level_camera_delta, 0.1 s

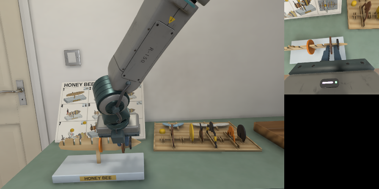R -71 246 518, 1 79 61, 100 -1 0, 13. Base. Camera 355, -1 18 98, 100 4 0

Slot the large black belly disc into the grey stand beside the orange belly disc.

R499497499500500500506 B500500500
